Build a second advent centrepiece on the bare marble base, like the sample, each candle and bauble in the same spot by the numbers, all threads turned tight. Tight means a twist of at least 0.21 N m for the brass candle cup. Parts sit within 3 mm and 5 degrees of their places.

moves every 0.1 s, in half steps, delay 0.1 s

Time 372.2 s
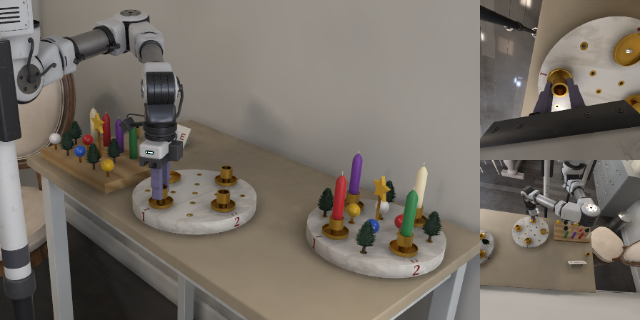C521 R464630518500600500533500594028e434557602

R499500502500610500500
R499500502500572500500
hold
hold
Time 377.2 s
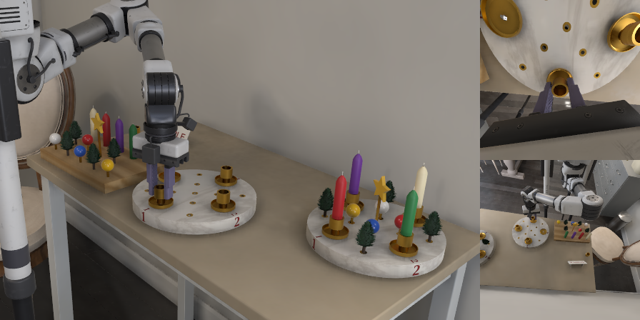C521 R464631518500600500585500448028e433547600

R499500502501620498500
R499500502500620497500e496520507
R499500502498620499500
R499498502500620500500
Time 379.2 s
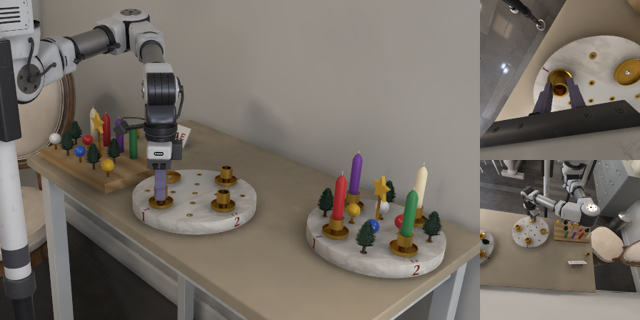C521 R464631518500600500502500600028e434557602

R499498502500620500500
R499498502501612498500
R499498502501572498500
R499498502500530500500
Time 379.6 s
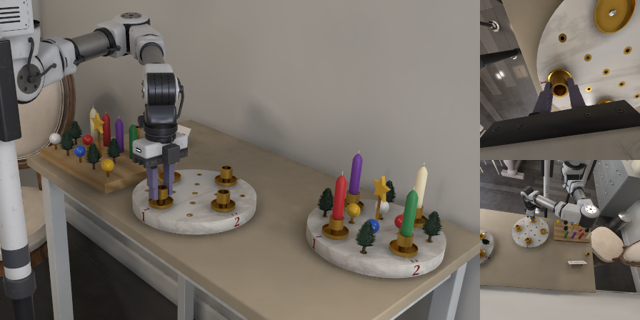C521 R464631518500600500575500566028e434559602

hold
hold
R499498502500498500510
R499498502500498500508
hold
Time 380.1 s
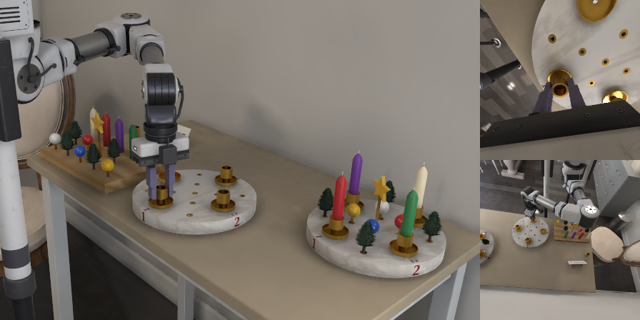C521 R464631518500600500583500556028e434559602

hold
hold
hold
R500500500500494500500
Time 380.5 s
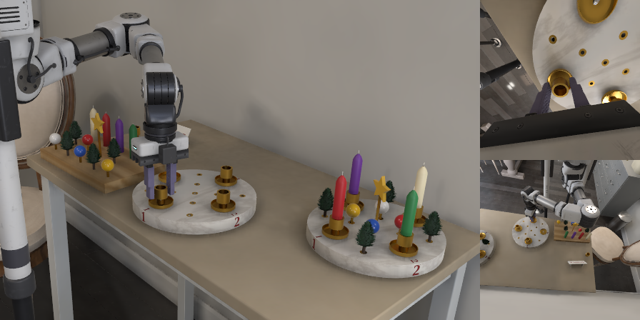C521 R464631518500600500583500556036e433559603

R500500500500458500500
R500500500500416500500
R500500500500394500500
R500500500499390502500
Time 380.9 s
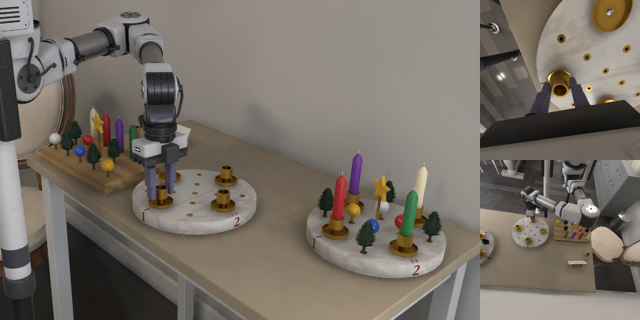C521 R464631518500600500571500571036e433558602

R500500500499390502500
R500500500499390502500
R500500500499390502500
R500500500499390502500e501500496
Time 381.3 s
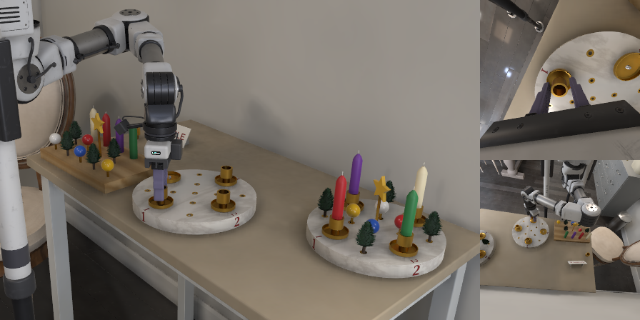C521 R464631518500600500491500600036e433557602

R500500500502390501500
R500500500500390500500
R500500500499390502500
R500500500499390502500
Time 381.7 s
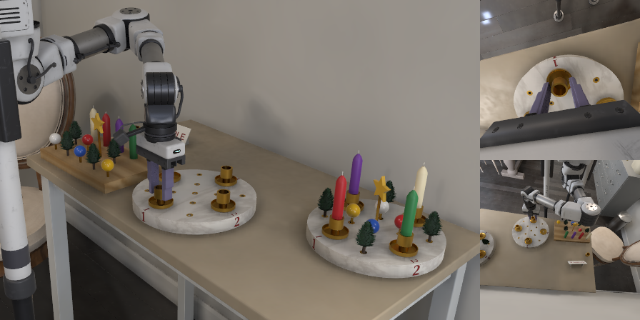C521 R464631518500600500424500565036e434556602

R500500500499390502500
R500500500500390500500e500498500
R500500500500390500500
R501500498500392500500
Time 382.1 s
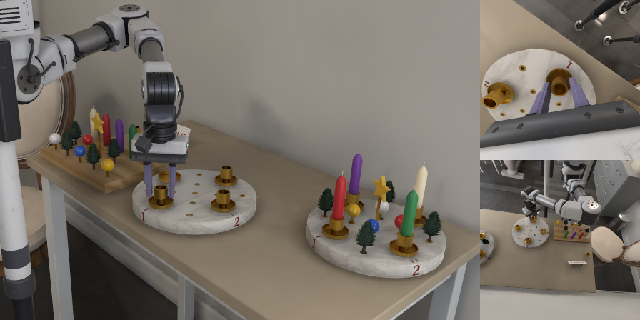C521 R464631518500600500400500502036e433554602

R501500498499392502500
R500500500499390502500
R499500502499390502500
R500500500500390500500
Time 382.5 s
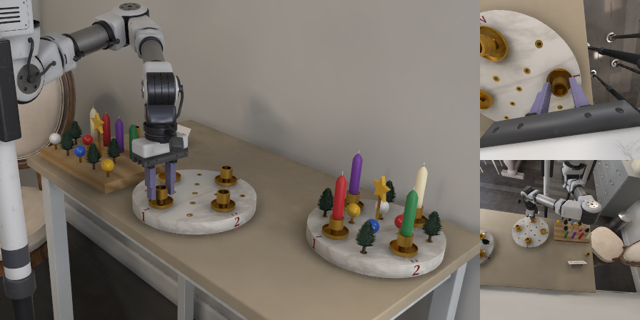C521 R464631518500600500434500425036e433553601

R500500500500390500500
R500500500499390502500
R500500500499390502500
R500500500500390503500
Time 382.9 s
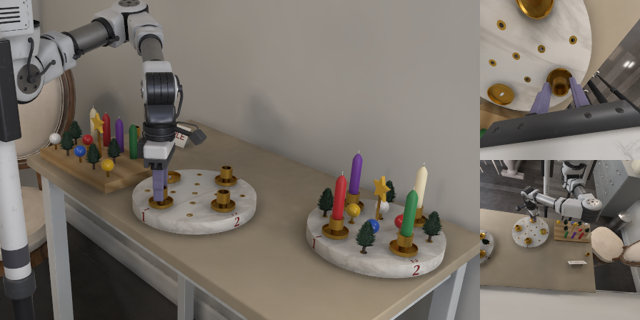C521 R464631518500600500506500400036e433551601

R500500500500390503500
R500500500500390500500e500492497
R500500500500390500500
R500498500500398500500
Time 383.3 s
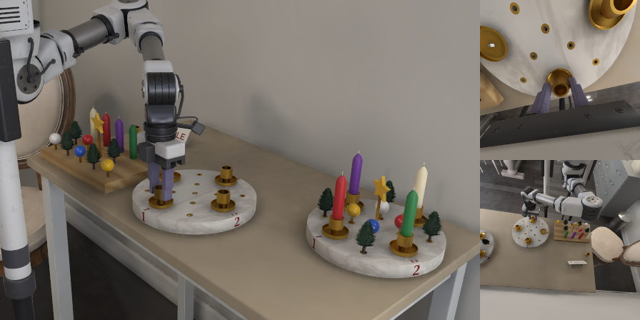C521 R464631518500600500574500433036e433548600

R500498500500434500500
R500500500500472500500
hold
R500500500499500502464
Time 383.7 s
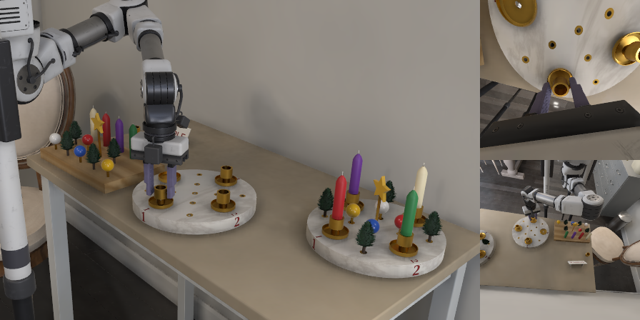C521 R464631518501600500597500477036e433547600

hold
hold
hold
hold
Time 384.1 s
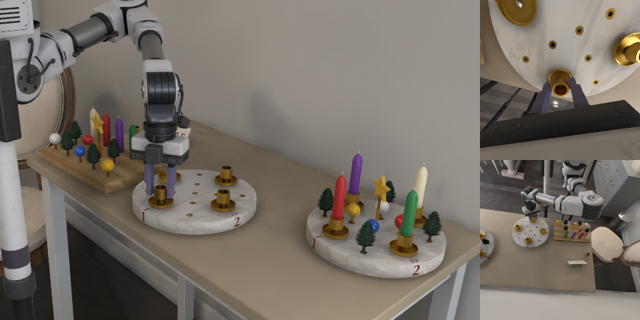C521 R464631518500600500597500477029e433547600

hold
R498500499500508500500
R498500499501548498500
R498500499501590498500
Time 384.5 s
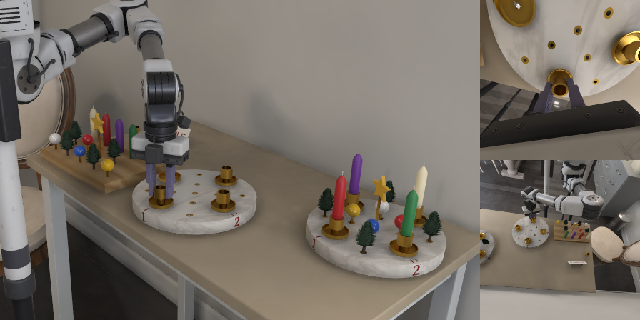C521 R464631518500600500597500475028e433547600

R497500500501614498500
R497500500500620500500
R497500500500620500500
R497500500500620500500
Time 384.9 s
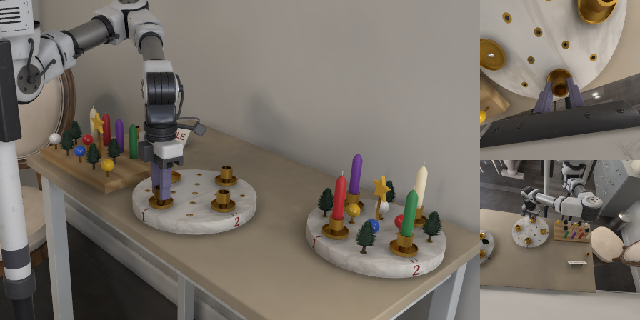C521 R464631518500600500548500412028e433549600

R497500500500620500500
R497500500500620500500
R497500500500620500500
R497500500500620500500
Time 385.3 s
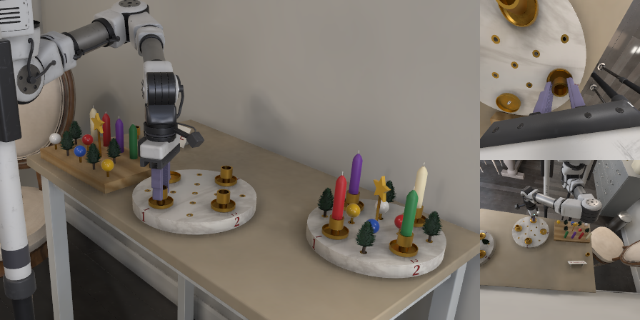C521 R464631518500600500467500405028e434551601

R499500502500620500500
R499500502500620500500
R499500502500620497500
R499500502500620497500
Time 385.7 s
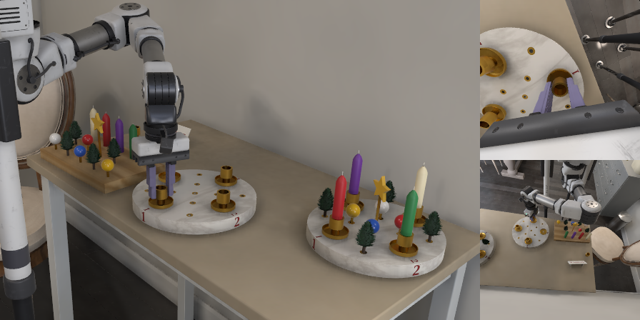C521 R464631518500600500408500461028e434553601

R499500502501618498500
R499500502501618498500
R499500502501620498500
R499500502501620498500
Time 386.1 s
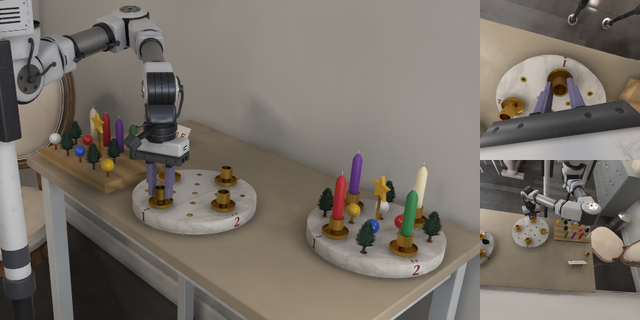C521 R464631518500600500409500542028e433555602

R499500502501620498500
R499500502500620497500
R499500502500618497500e497516503
R499500502501618498500
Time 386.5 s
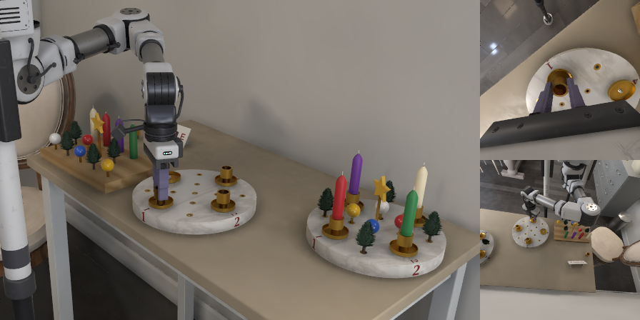C521 R464631518500600500471500596028e434556602

R499500502500618500500
R499500502500620500500
R499500502500620500500
R500500500501610498500
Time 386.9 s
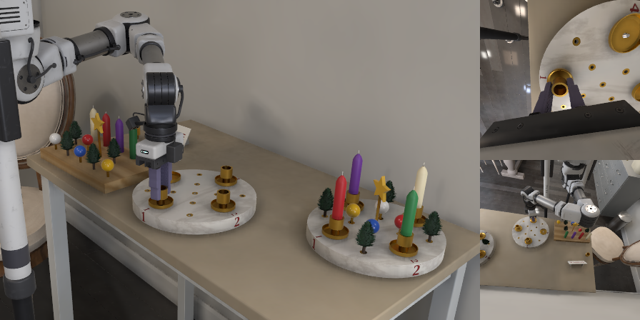C521 R464631518500600500552500585028e434558602

R500500500501572498500
hold
R499500502500506500500
hold
